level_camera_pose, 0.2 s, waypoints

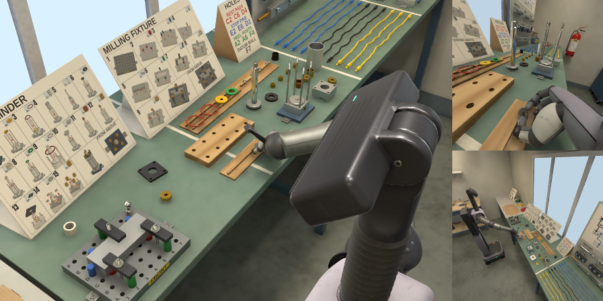R 88 967 1156, -52 77 37, 59 1 81, 8, tips 15 24 91, 15 52 92, 5 37 56, -9 34 50. Base. Camera 1819, 0 65 76, 100 1 0
R522742539448577537559501581008t500500500i500500500m500500500r500500500 B500500500

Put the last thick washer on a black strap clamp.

R522741539450579535559501581000t500503499i501495498m500500499r500500499
